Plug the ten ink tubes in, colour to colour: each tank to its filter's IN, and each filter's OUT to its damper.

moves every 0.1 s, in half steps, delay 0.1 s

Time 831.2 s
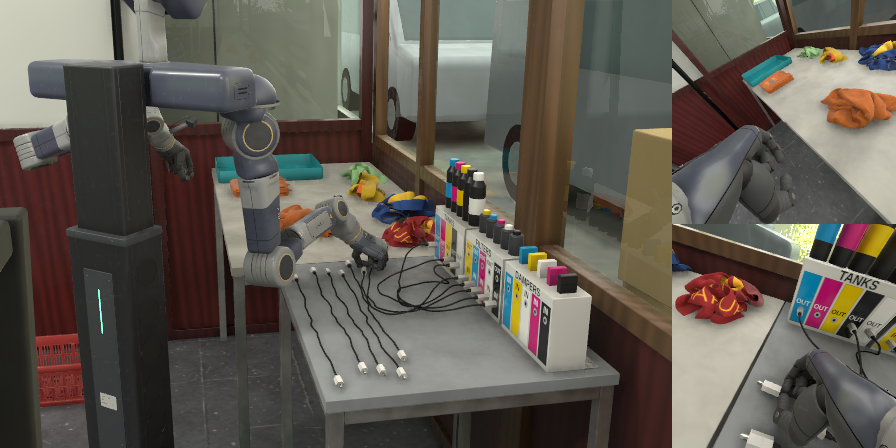C516 R526676750497593537600500509000t518537605i519553606m507544572r490540564l479539557e465643659 L397626798526597498493500400007t518469606i518437608m507456574r490460566l479460559e307595751

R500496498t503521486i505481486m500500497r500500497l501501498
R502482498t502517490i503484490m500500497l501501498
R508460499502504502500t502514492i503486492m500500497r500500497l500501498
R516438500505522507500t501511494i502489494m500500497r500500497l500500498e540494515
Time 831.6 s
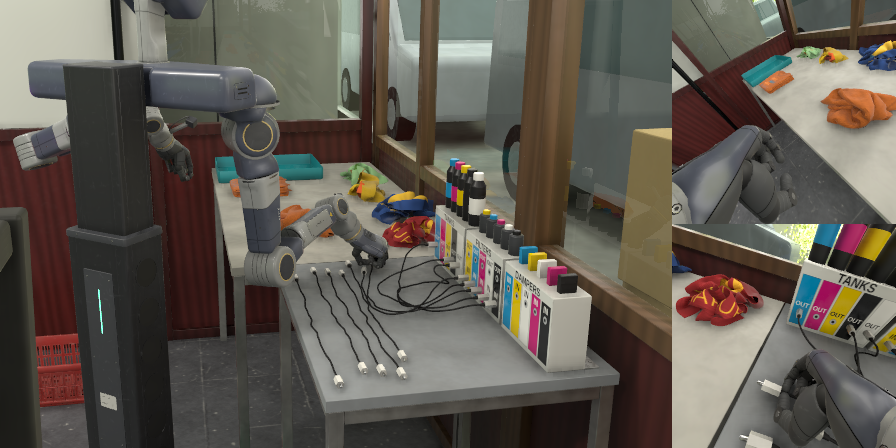C516 R526674750497593537600500508000t518538605i519553607m507544569r490540561l479540555e465643659 L397626798526597498493500400007t518469606i518437608m507456574r490460566l479460559e307595751

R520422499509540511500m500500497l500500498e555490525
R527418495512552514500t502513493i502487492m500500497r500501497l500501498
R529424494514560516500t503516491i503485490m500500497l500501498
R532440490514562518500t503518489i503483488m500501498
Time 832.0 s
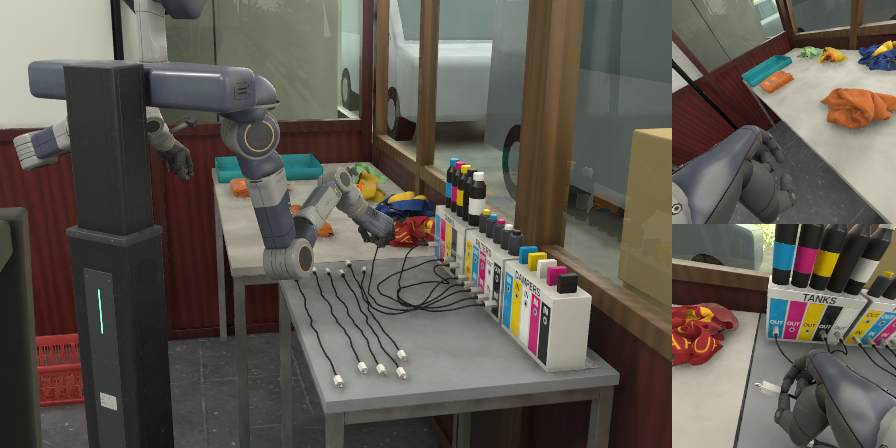C516 R531657750502589545597509477000t517538606i520552608m507544565r490541558l479541552e475641665 L397626798526597498493500400007t518469606i518437608m507456574r490460566l479460559e307595751

R534456490512562518500t504521487i504481486m500501498r499501499l500501499
R536474489512564518500t505523484i505479483
R538488489514564518500t504521487i504481486r499501499
R539506491514562518500t504520487r500501499
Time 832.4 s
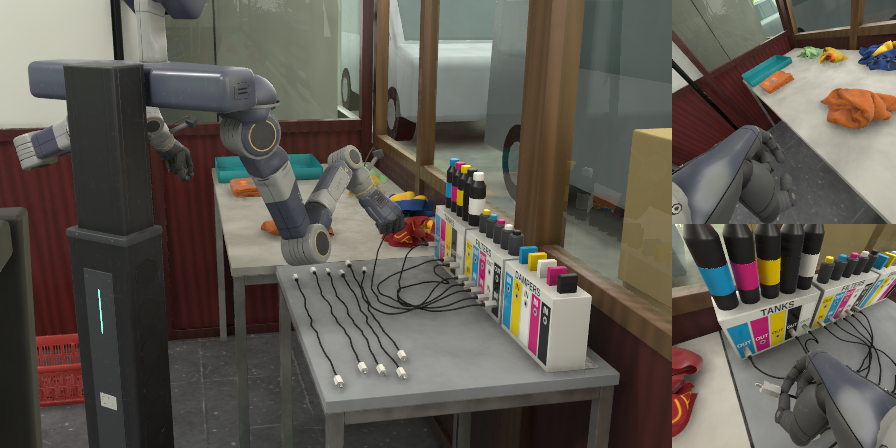C516 R539649748513586550573525437000t516538606i519552607m507545562r490542556l478542551e485636675 L397626798526597498493500400007t518469606i518437608m507456574r490460566l479460559e307595751

R541518493514562516500t503516491i503485490e524476535
R543532495514562516500t503513493i502488492r500501499l500500499e522476533
R545542496514562516500t503510495i502491494r500501500l501500500e520476535
R540544499512554516500t503507497i501493496m500500502r500500501l500500501
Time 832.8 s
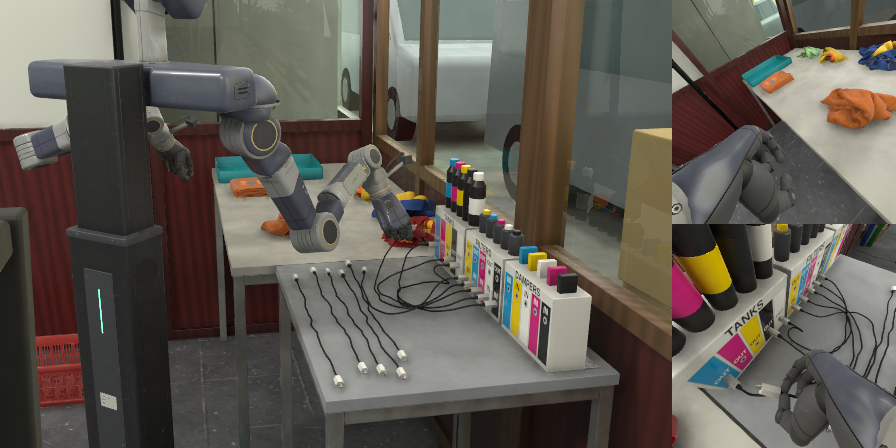C516 R549654747526583549533540415000t516538606i520552608m507545562r490543555l478542550e489631683 L397626798526597498493500400007t518469606i518437608m507456574r490460566l479460559e307595751

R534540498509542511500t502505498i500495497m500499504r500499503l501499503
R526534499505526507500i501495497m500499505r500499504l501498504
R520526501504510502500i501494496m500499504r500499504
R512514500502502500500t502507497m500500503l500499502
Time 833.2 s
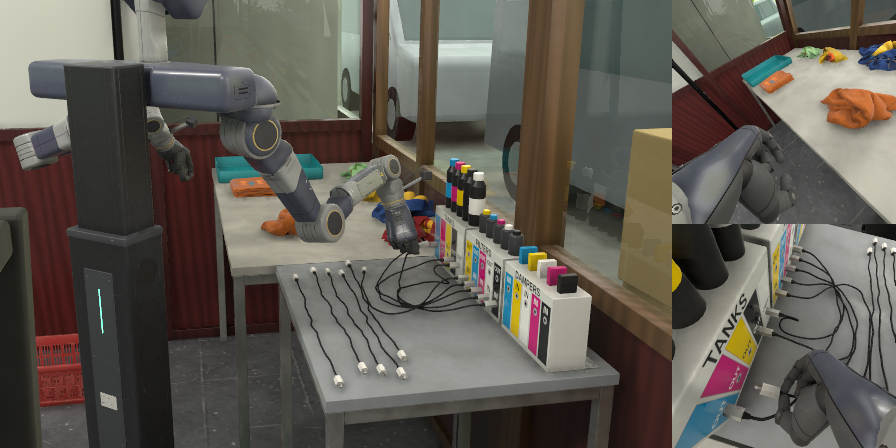C516 R556662748533583546506546412000t516537607i519552609m507544566r490542558l479541553e492627689 L397626798526597498493500400007t518469606i518437608m507456574r490460566l479460559e307595751

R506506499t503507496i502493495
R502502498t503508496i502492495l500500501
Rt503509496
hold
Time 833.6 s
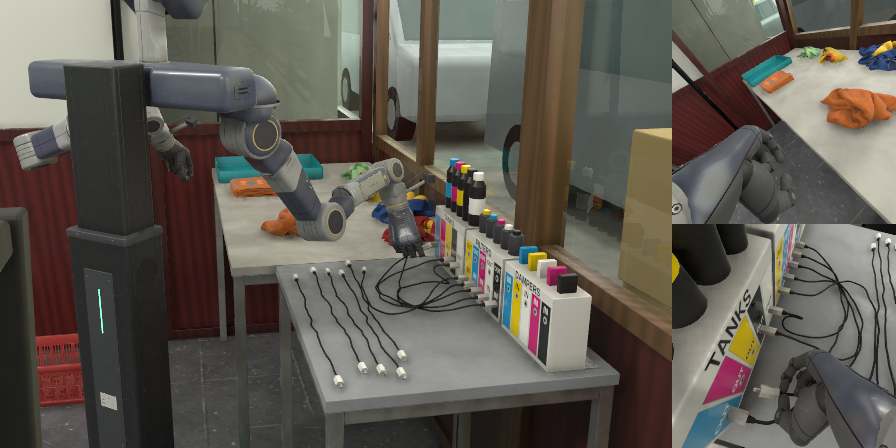C516 R558664748533582546505547412000t516537607i523552608m507544569r490541561l478540555e493626690 L397626798526597498493500400007t518469606i518437608m507456574r490460566l479460559e307595751

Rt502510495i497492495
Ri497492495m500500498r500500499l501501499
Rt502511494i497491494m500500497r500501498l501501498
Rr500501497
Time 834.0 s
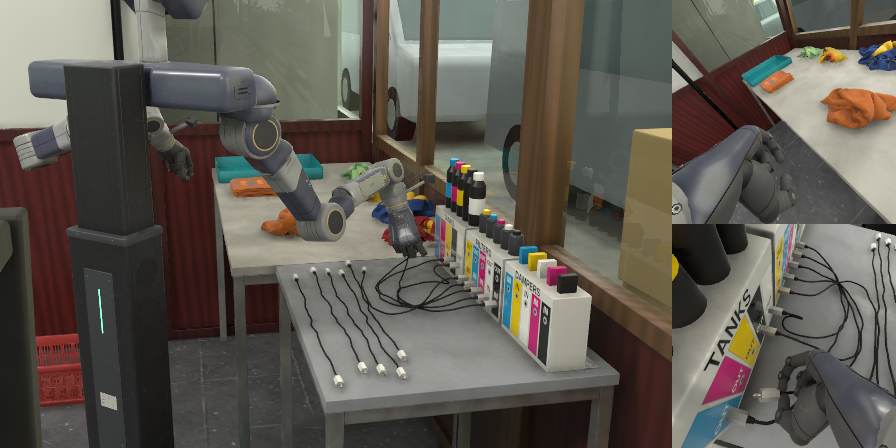C516 R558664748533582546506547412000t516538607i522552608m507544568r490541561l479540555e493626689 L397626798526597498493500400007t518469606i518437608m507456574r490460566l479460559e307595751

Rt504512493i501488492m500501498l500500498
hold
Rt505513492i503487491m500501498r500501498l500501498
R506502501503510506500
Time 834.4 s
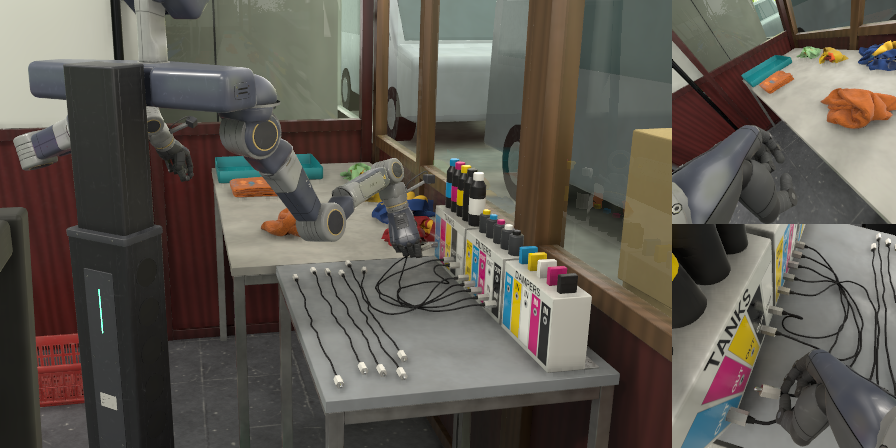C516 R558664748533582546506547412000t515538606i519552608m507545565r490542558l479541553e493626689 L397626798526597498493500400007t518469606i518437608m507456574r490460566l479460559e307595751

R512508504506520517500
R515510506507524521500
R516512504507526521500
R512506504504518515500
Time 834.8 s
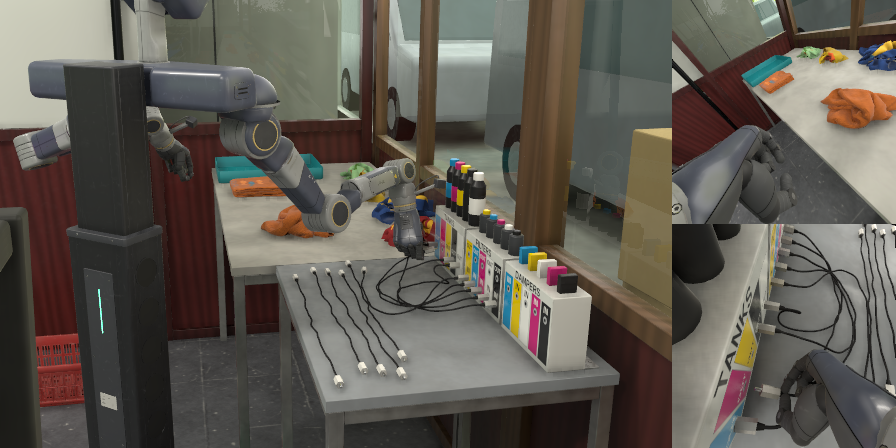C516 R560666749530584545490550414000t515538606i519552608m507545564r490543557l478542551e496622693 L397626798526597498493500400007t518469606i518437608m507456574r490460566l479460559e307595751

R510500501
R508498499
R508498499
R508498499
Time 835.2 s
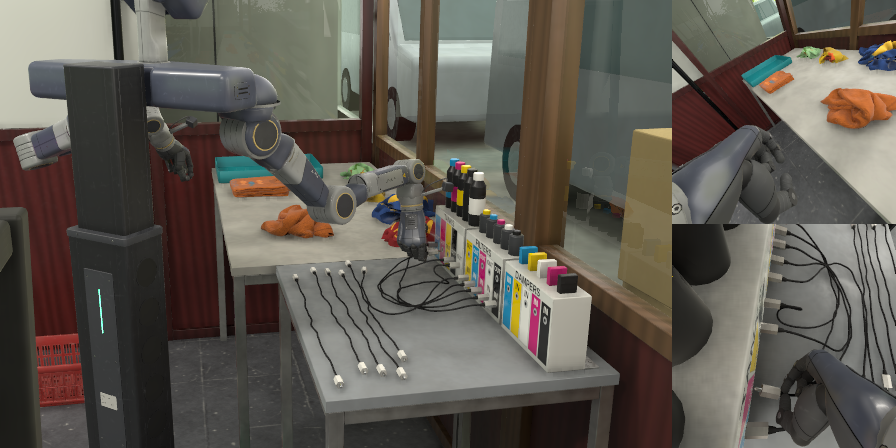C516 R563667750528585544480550416000t515538606i519552608m507545564r490543557l478542551e499617696 L397626798526597498493500400007t518469606i518437608m507456574r490460566l479460559e307595751

R508498499
R506498499502500498500
R508494499502502496500t505515491i503485490m500500499r499500499
R508490497501504494500t505518489i504483488
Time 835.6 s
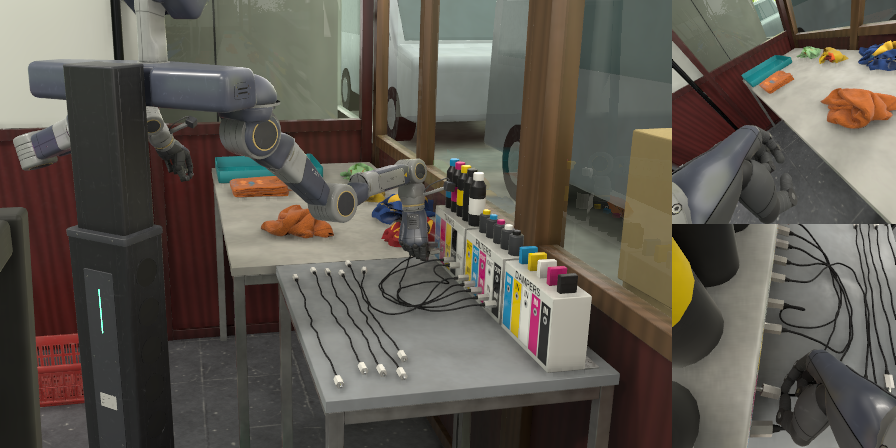C516 R564667750529585545480551416000t514538606i519552608m507545564r490543557l478542551e500616697 L397626798526597498493500400007t518469606i518437608m507456574r490460566l479460559e307595751

R511486495501504494500t506520486i505481485
R513484492501504494500t506521485i505480484
R515482492501504494500t507522485
R513486494
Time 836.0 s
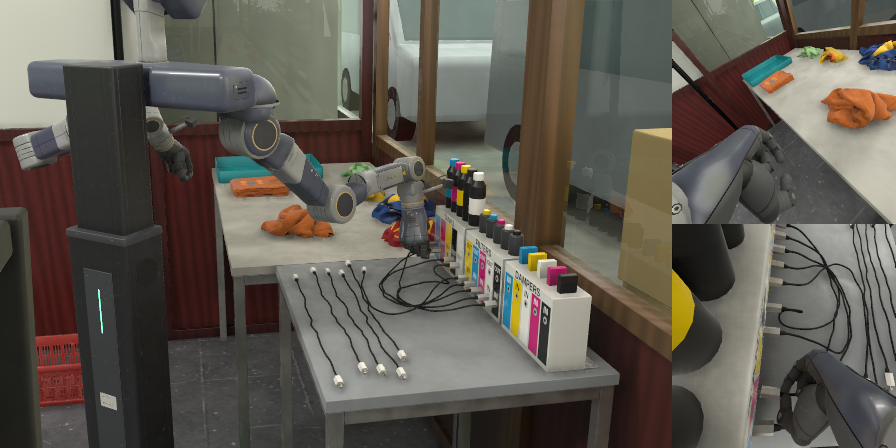C516 R564665750533584544480551417000t514538606i519552608m507545563r490543556l478542551e499617697 L397626798526597498493500400007t518469606i518437608m507456574r490460566l479460559e307595751

R513490496t507522484i505479483m500500501
Rt507523484
hold
Rt508524483i506478482
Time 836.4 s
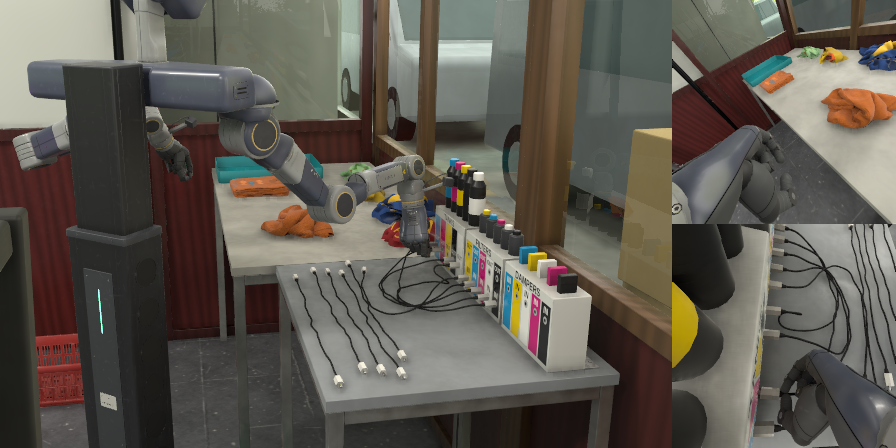C516 R565664749533584543480551417000t513539606i519552608m507545564r489543556l478542551e499617696 L397626798526597498493500400007t518469606i518437608m507456574r490460566l479460559e307595751

R512494498502500496500t508524482i506477481
R513492496
R517492496503502494500t508525481i506476480m500500499
R520492499503506490500
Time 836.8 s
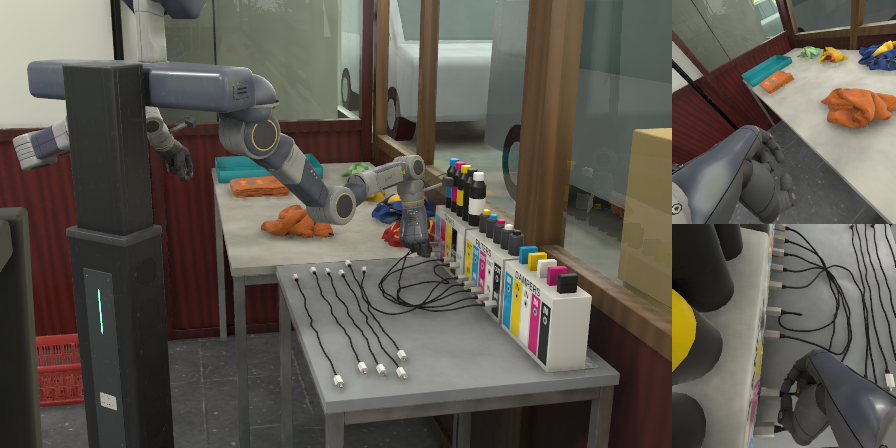C516 R565664749534583544480552417000t513539606i519552608m507545564r489543556l478542551e499618696 L397626798526597498493500400007t518469606i518437608m507456574r490460566l479460559e307595751

R524492503504506488500
R526492505501504490500
R528490506501502492500
R528488504
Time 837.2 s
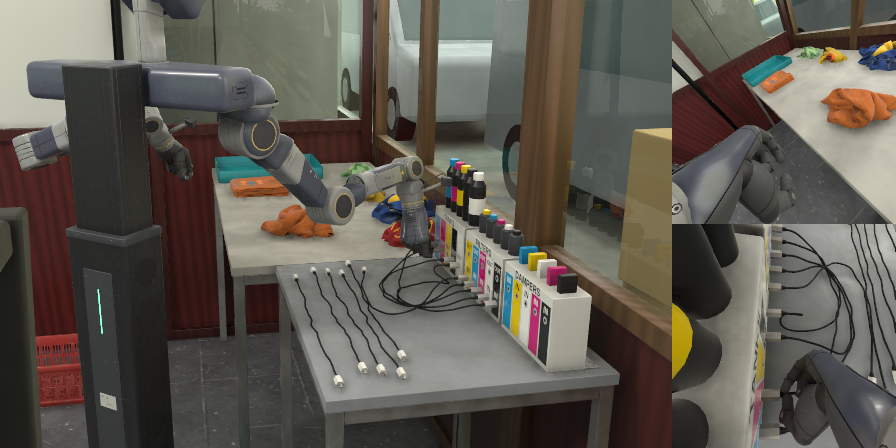C516 R566664749539582543479553418000t511540606i519553608m507545563r489543556l478542551e499618696 L397626798526597498493500400007t518469606i518437608m507456574r490460566l479460559e307595751

R530486504
R534486504t510524481i506474478
R534488504
R534486502
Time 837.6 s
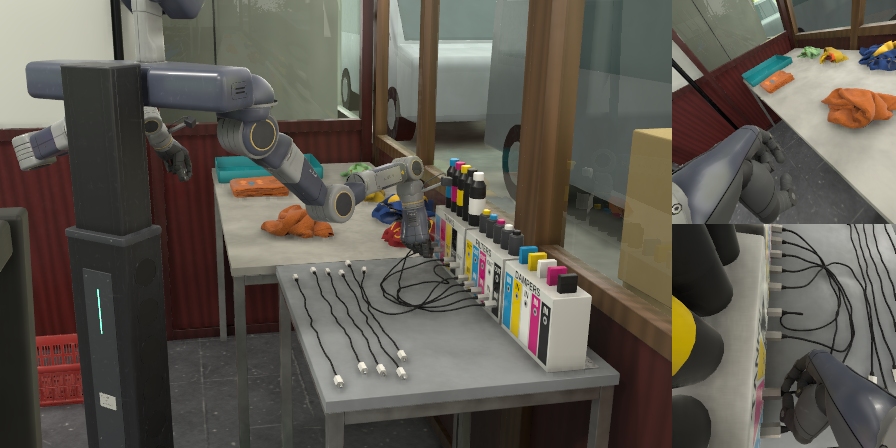C516 R567664749539582542479553418000t511542606i519554608m507545563r489543556l478542551e499617696 L396626798526597498493500400007t518469606i518437608m507456574r490460566l479460559e307595751

hold
hold
R515488496
R499490492t510522482i506475481
R495492493t509516488i505480485m500499502r500499502l500499501
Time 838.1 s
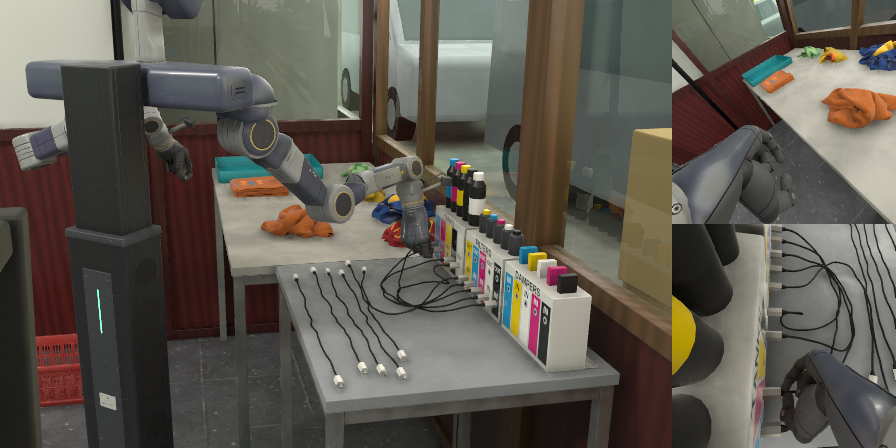C516 R567664749540581543480553418000t511542606i519555608m507545563r489543556l478542551e499618696 L397626798526597498493500400007t518469606i518437608m507456574r490460566l479460559e308595751

Rt507502496i501495495m499499506r501498506l501497503
Rt505492501i499507499m499499510l501498507
Rt505490500i499510500r500499507
Rt506491500i499510500m500500505l500500504
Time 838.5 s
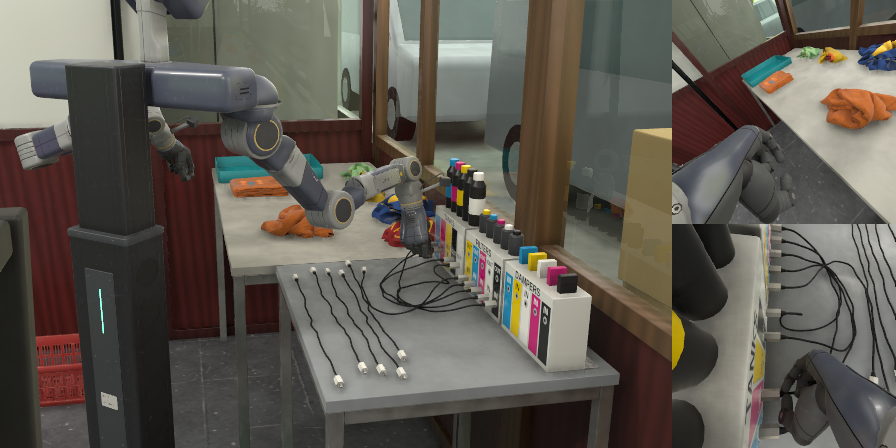C516 R566664749541580543480554418000t513538606i519555607m506544569r490541561l479539555e498620695 L397626798526597498493500400007t518469606i518437608m507456574r490460566l479460559e308595751

Rt504493500i499505500m500500502r500499503
Rt502498500i500501500r500500502l500500501
Rt500501500i500499500m500500501r500500501
Rt499502500
